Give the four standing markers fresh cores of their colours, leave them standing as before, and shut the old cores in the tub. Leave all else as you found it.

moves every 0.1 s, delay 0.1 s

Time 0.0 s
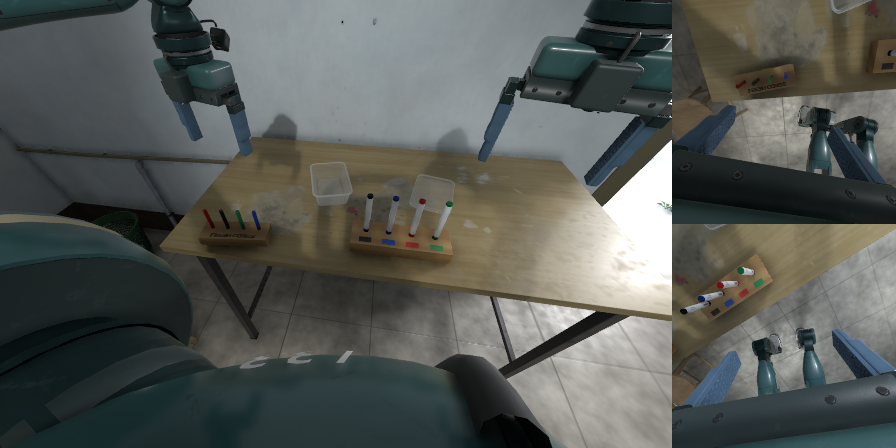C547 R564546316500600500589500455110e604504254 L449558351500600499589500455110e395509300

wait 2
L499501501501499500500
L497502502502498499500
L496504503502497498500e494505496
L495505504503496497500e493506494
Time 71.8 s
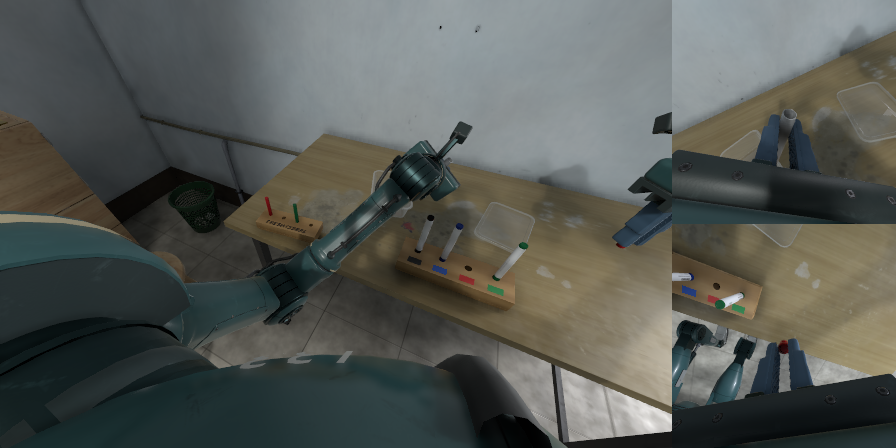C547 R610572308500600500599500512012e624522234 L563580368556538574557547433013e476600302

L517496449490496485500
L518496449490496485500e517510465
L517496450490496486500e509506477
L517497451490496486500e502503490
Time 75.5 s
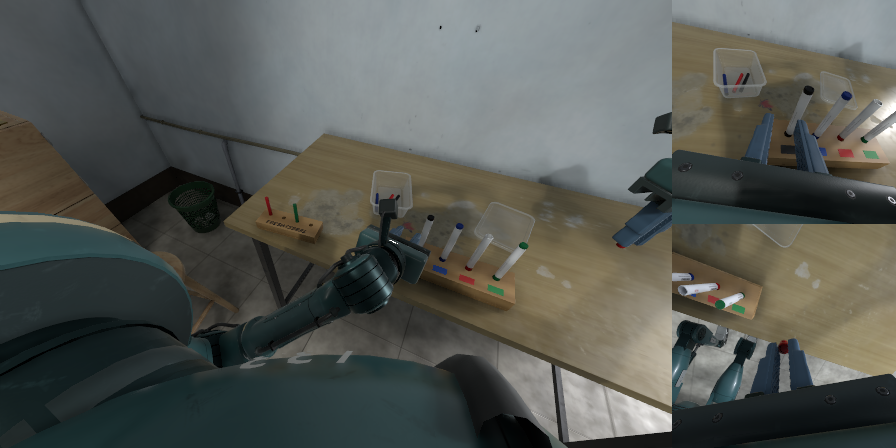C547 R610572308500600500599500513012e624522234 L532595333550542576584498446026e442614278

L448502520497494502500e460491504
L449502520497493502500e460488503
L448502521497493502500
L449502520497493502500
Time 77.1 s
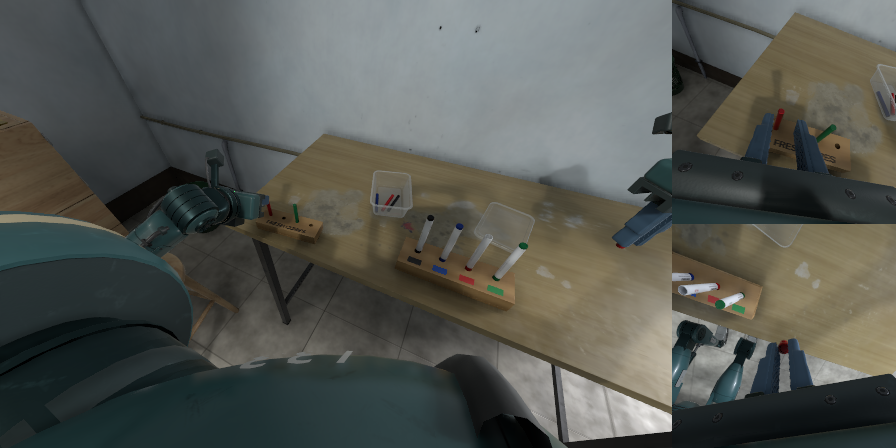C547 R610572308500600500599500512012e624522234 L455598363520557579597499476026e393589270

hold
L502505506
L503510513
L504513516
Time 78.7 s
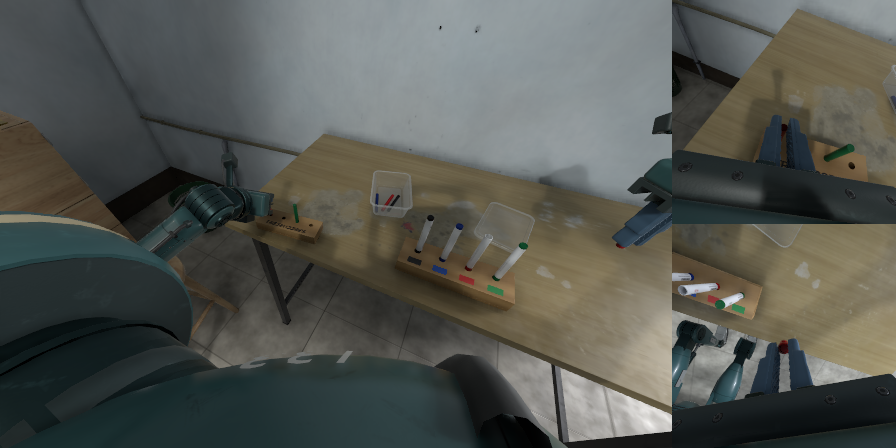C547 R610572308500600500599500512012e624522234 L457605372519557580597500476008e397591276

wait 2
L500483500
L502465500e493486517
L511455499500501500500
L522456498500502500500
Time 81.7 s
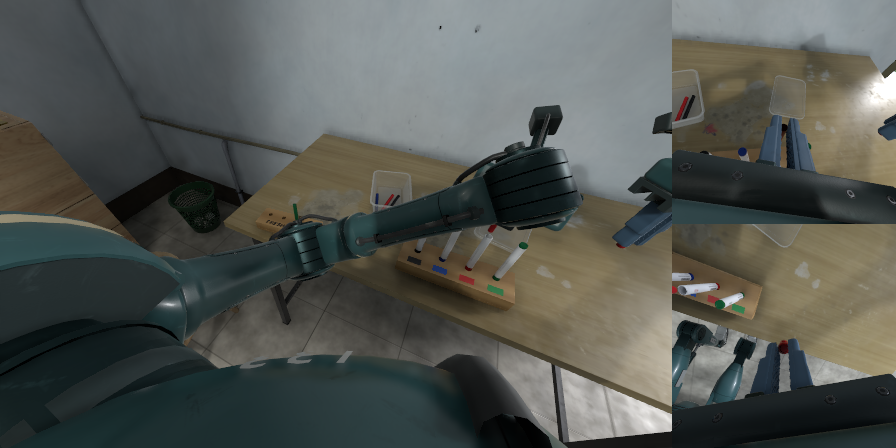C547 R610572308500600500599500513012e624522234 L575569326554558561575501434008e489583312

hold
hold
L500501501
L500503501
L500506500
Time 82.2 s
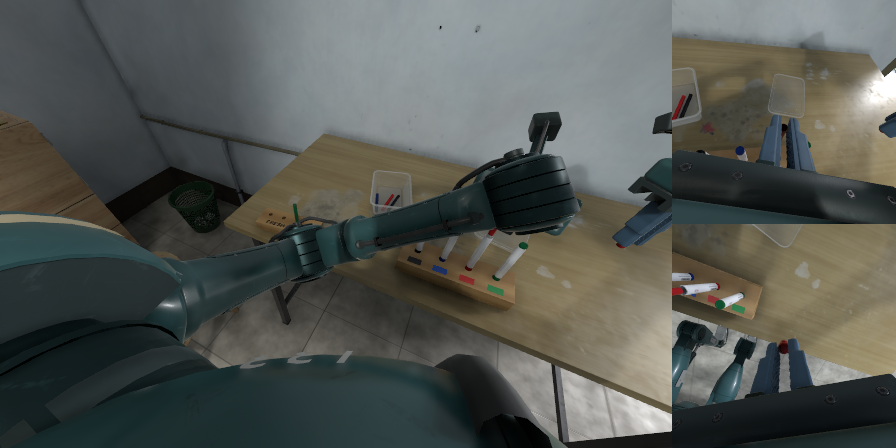C547 R610572308500600500599500513012e624522234 L575570326554558561575500433008e488583311

L500508500
L500506500
hold
hold
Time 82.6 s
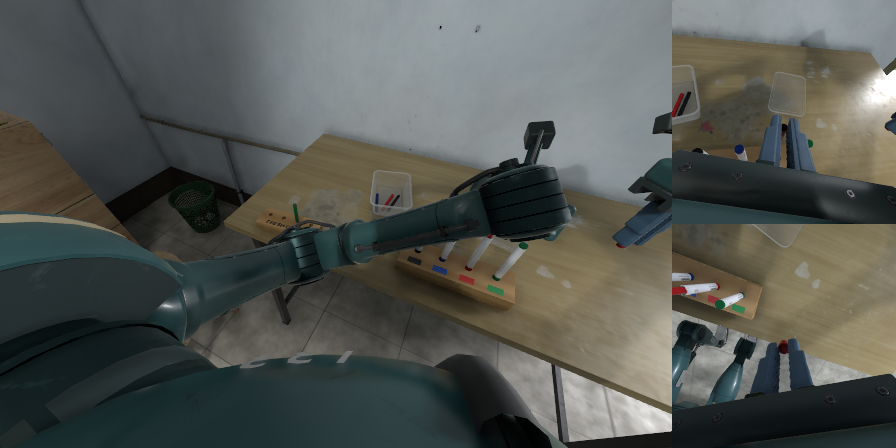C547 R610572308500600500599500512012e624522234 L575573326554558561575500434008e487585311

hold
L500511500
L500522500e490509499
L500528500
L500527500
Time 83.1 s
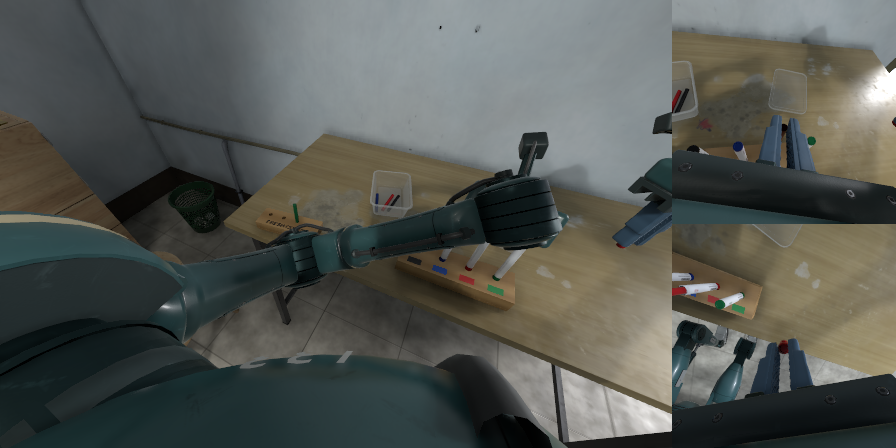C547 R610572308500600500599500512012e624522234 L575577326554558561575501434008e485587310

L500524500
L500517500
L500509500
L500503500500500500524
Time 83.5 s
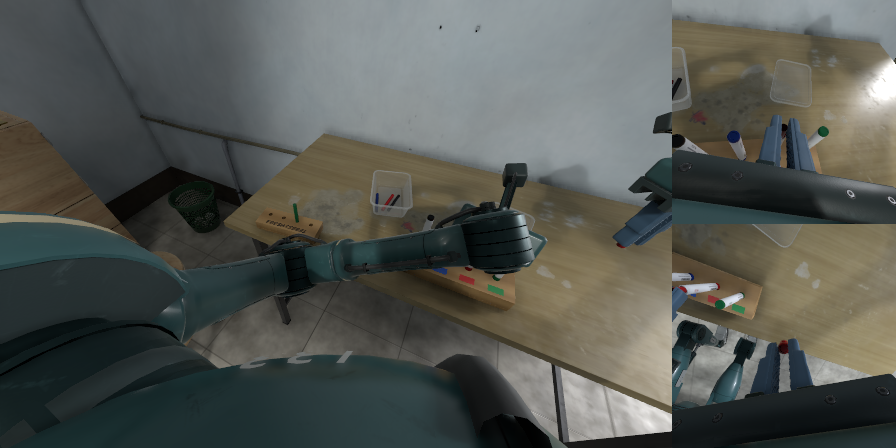C547 R610572308500600500599500512012e624522234 L575587326554558561575500434008e481591309

hold
hold
hold
hold
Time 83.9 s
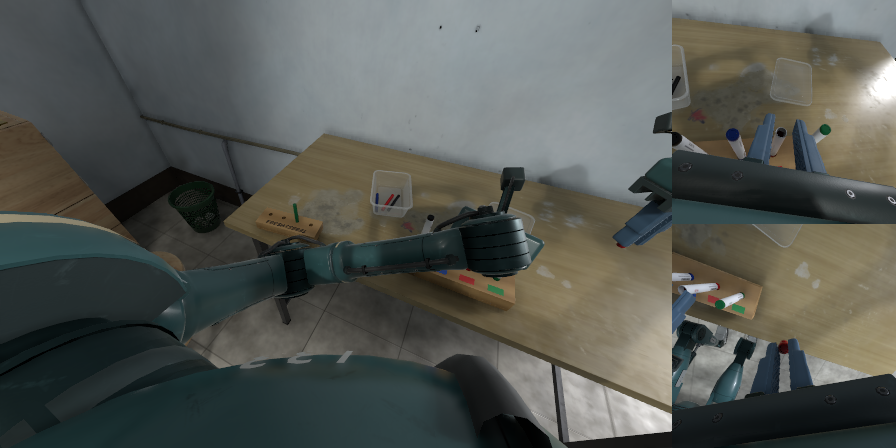C547 R610572308500600500599500512012e624522234 L575588326554558561575500434028e481591308

hold
R498501501 L499499500501500499500
R486503507 L496496496504500496500
R471506514 L492494492508500492500
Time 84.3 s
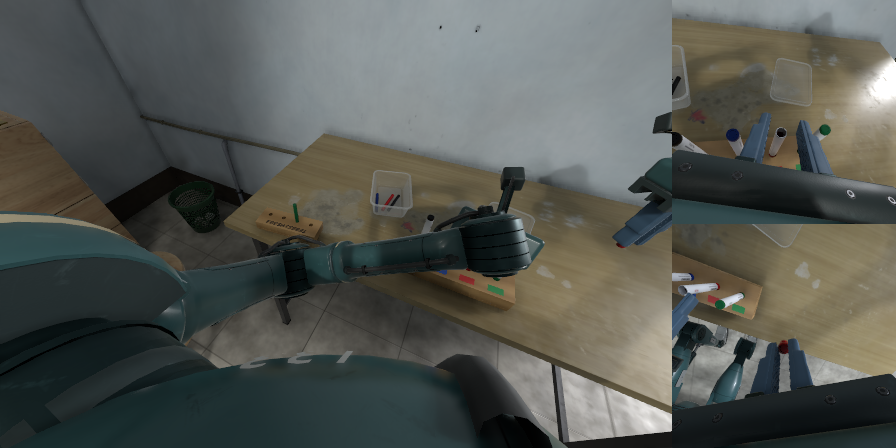C547 R610572308500600500599500512012e624522235 L575587326554557562575500434032e481591309

R462508519 L490494489511500490500
R459510521 L490497489511500490500
R459510521e482498529 L492509490508500493500
R458510521 L493520492505500496500e481510496
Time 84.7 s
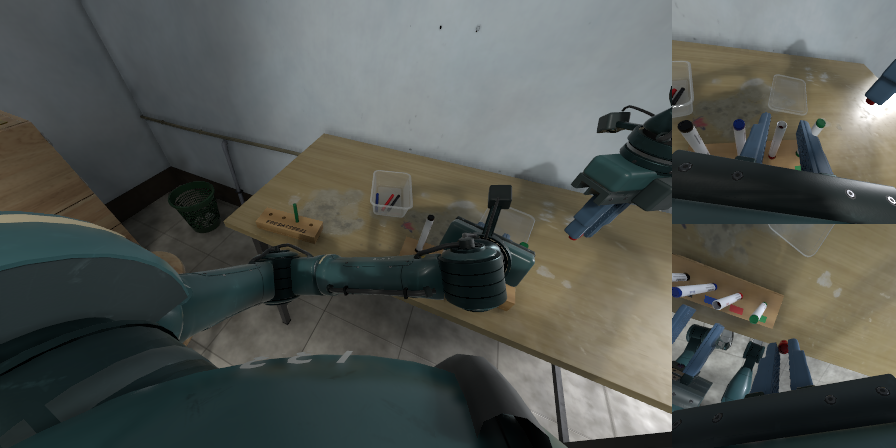C547 R595575315500600500599500513012e619522245 L572585322561540568575500434032e474596307

R462511519 L495522495503501498500
R466514516 L497517498
R474516513 L499511499500500500500
R483516509
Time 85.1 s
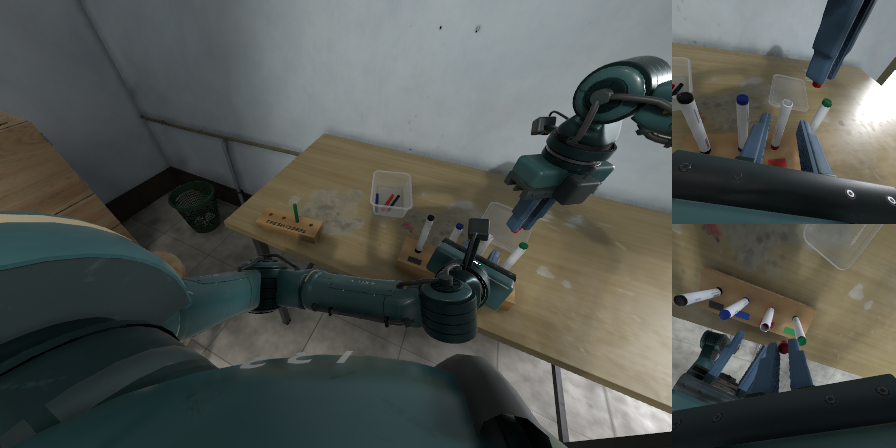C547 R579580324500600500599500512012e611523256 L569593320563534570574500433032e468599305

R493511504
R498504501
hold
hold
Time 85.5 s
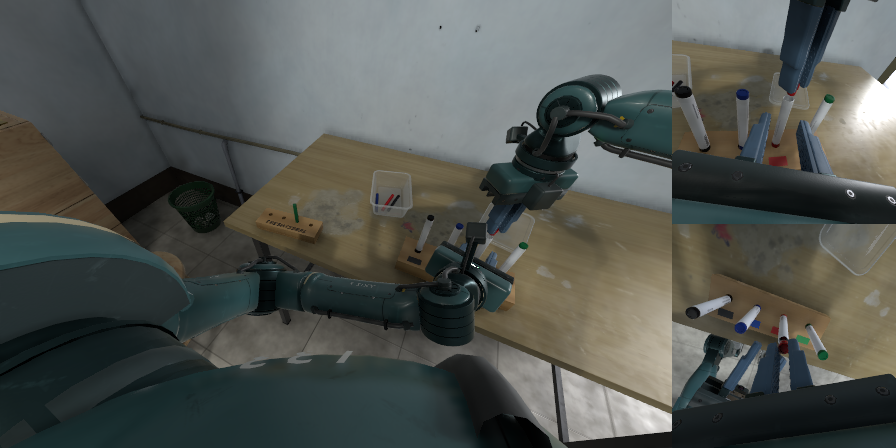C547 R574585326500600500599500512012e609525260 L569594320563534570574500433032e468600305

R500501500
R500503500
R500507500
R500509500
R500506499
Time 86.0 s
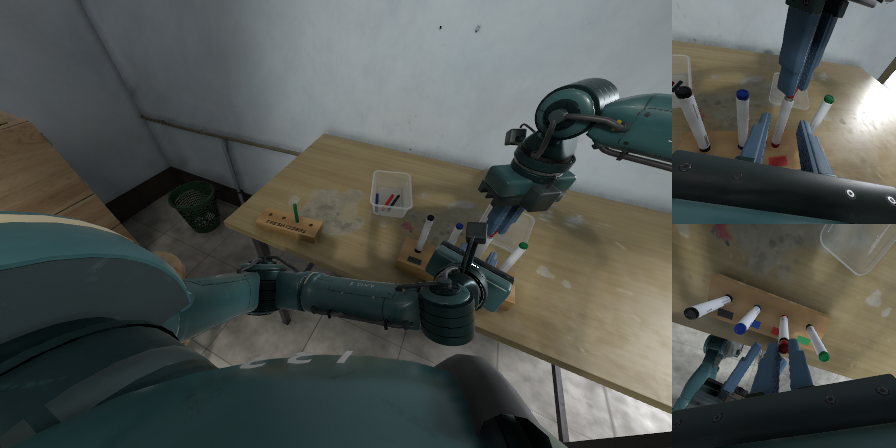C547 R574586326500600500599500512012e609525260 L569594320563534570574500433032e468600305

hold
R500500500
hold
R500501500
R500505500
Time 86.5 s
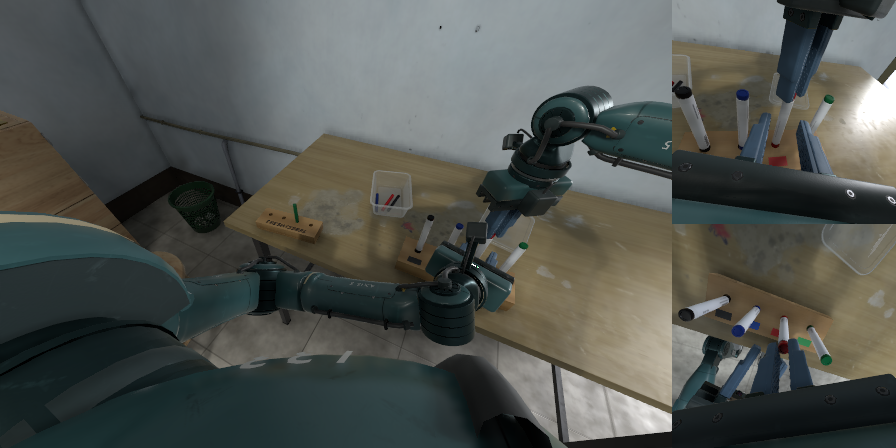C547 R574588326500600500599500512012e609526260 L569594320563534570574500433032e468600305

R500509500
R500510500
R500513499
R501514499
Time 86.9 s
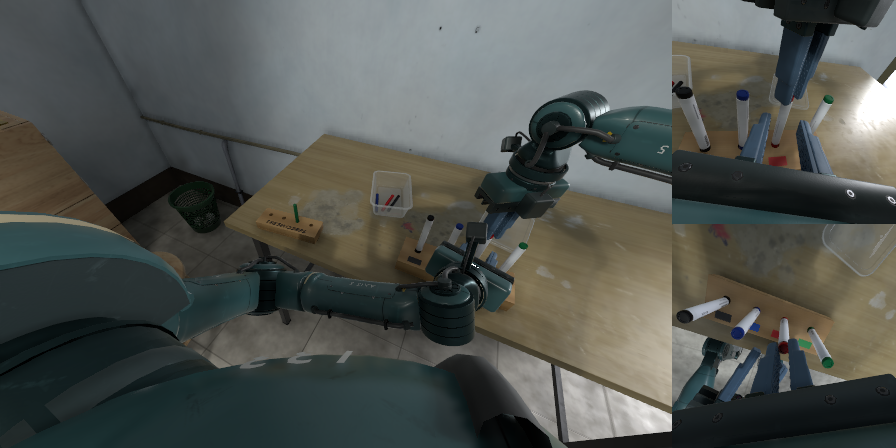C546 R574589327500600501599500512012e609527260 L569594320563534570574500433032e468600305

R501512498
R501507498
R501502498
R500497499
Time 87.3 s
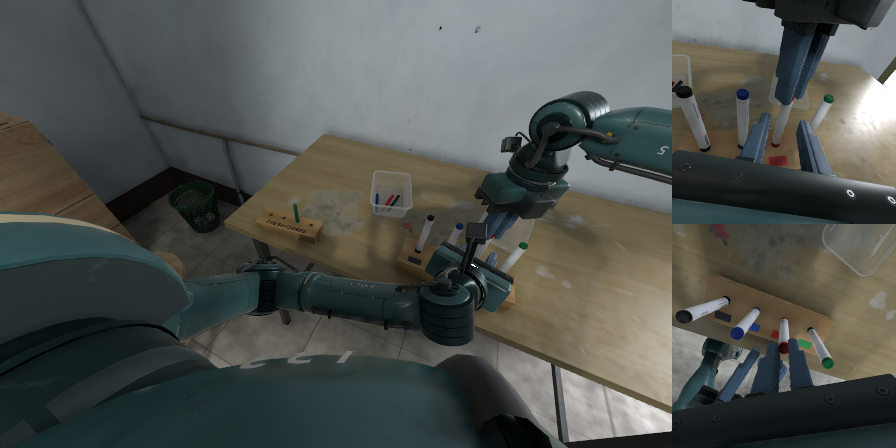C547 R574589326500600501599500513012e609527260 L569594320563534570574500433032e468600305

R500494500
R500494500
hold
hold
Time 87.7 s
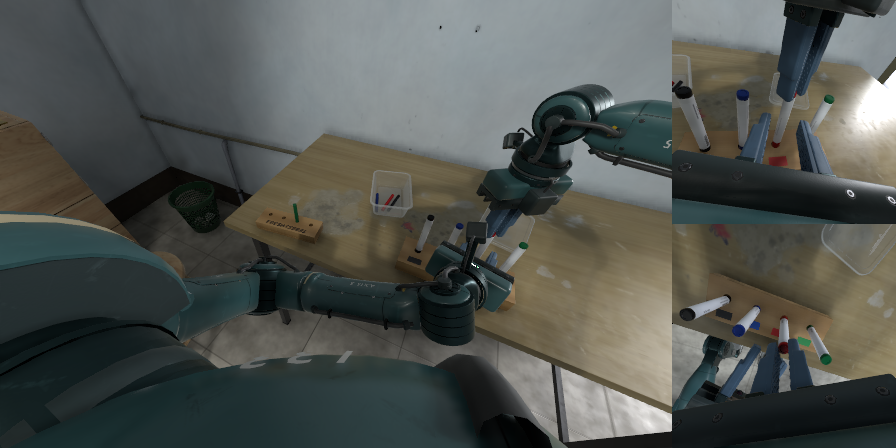C547 R574587326500600500599500513012e609526260 L569594320563534570574500433032e468600305

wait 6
L503500499
L515500492
R500501500 L528499486
R500503500 L530499485e530496490
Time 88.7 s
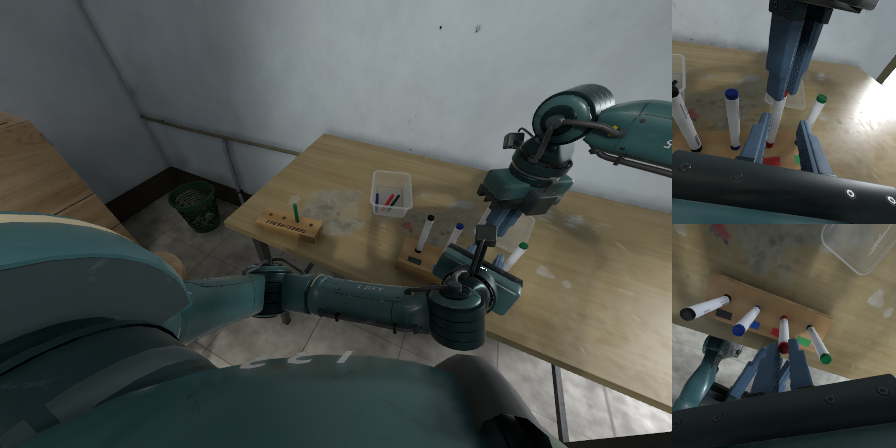C547 R574587326500600500599500512012e609526260 L574594318563534570574500433032e470600304

R500505500 L523500488e523495493
L513500493
R500502500500500500516
hold
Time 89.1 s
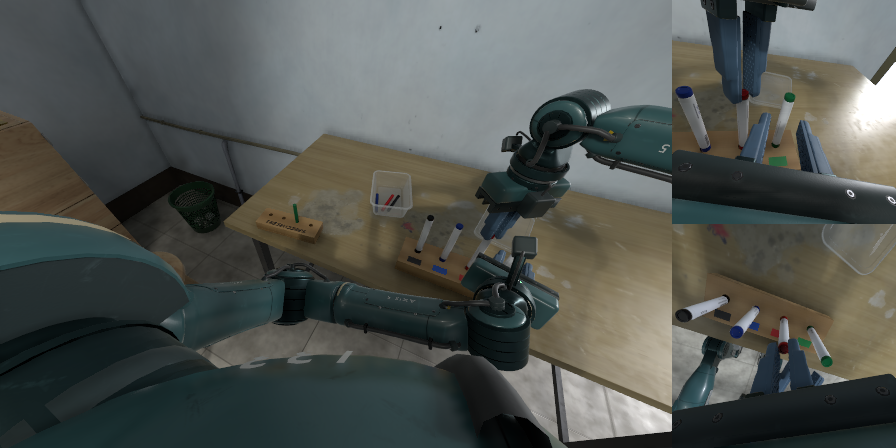C547 R574589326500600500599500512012e609527260 L582594313563534570575500433032e480598300

hold
hold
R500498500
R502489499
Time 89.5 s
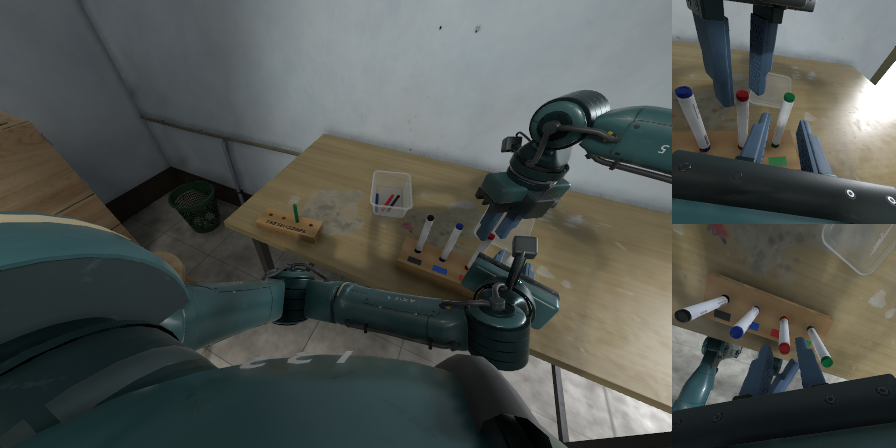C547 R574589326500600500599500512028e609527260 L582594313563534570574500433032e480598300

R507482497
R519486490
R529494485
R528500486
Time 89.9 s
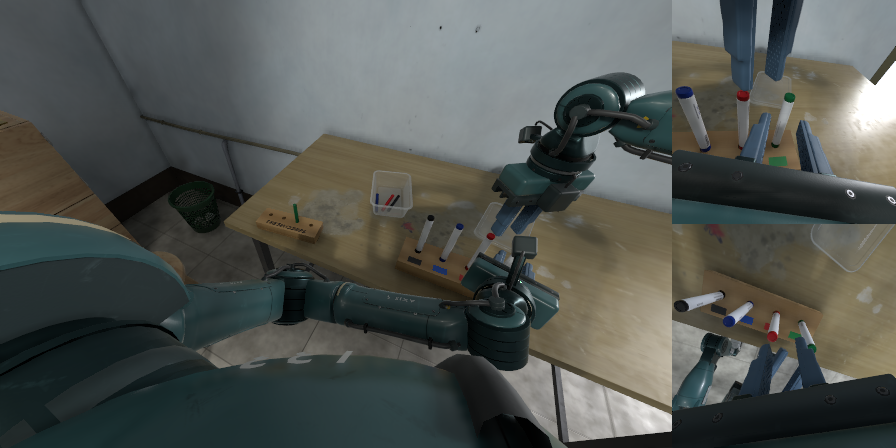C547 R580583323500600500599500512028e611525257 L582594313563534570574500433032e480598300

R519500491
R509500495
hold
hold
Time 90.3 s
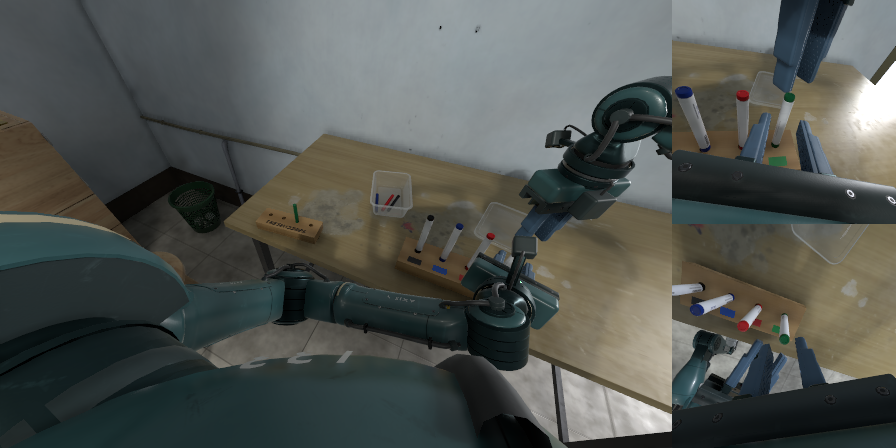C547 R587583319500600500599500513028e616525251 L582594313563534570574500433032e480598300

hold
R500507501e499499501 L505503505
R501513501 L510506511
R501514500 L513507514
R500511500 L513507513
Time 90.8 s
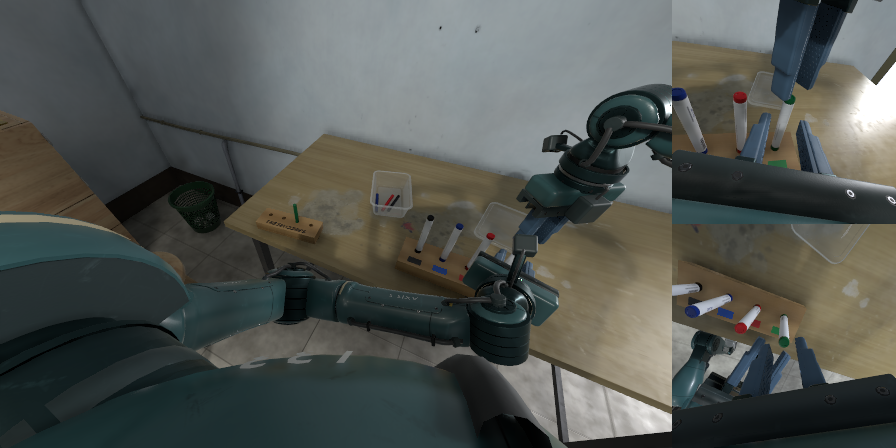C547 R587587320500600500599500513028e616526251 L585596316563534570575500433032e482598301

R499506500 L511506512
R499502500 L508505510
hold
L501501501
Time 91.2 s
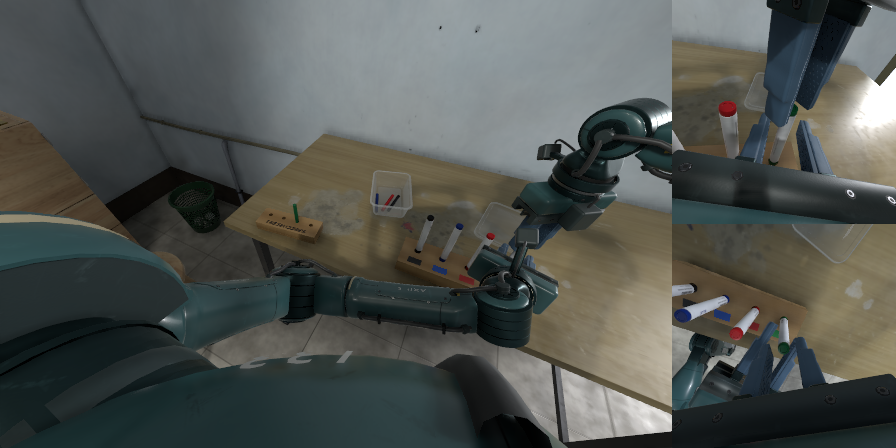C547 R587589320500600500599500512028e616527251 L589598321563534570575500433032e483597301

R500500500 L500500500
R500500500500500500472 L500500500500500500468
hold
hold
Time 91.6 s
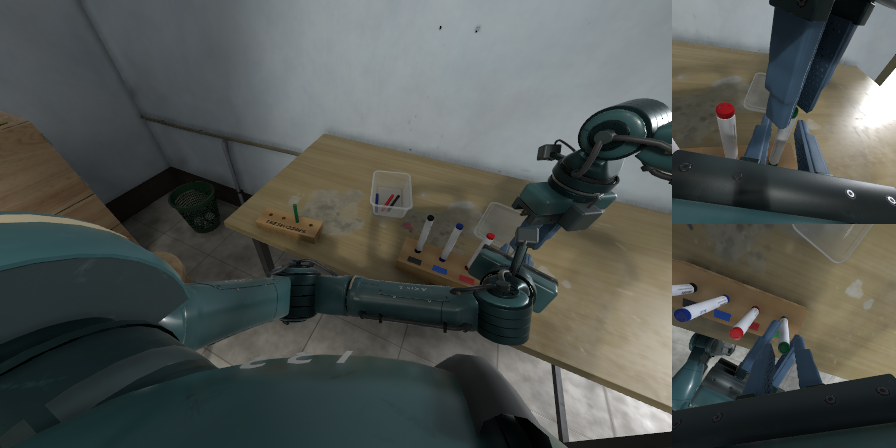C547 R587589320500600500599500512020e616527251 L589598321563534570574500433023e483597301

L500500500
hold
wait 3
R500496500
R500493500
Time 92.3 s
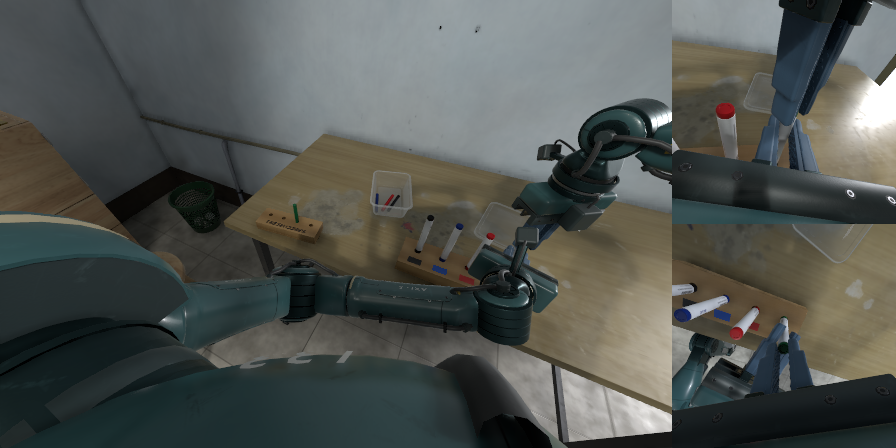C547 R587589320500600500599500512013e616527251 L589598321563534570574500433013e483597301

R500489501
R500486501
R500482501
R500486499
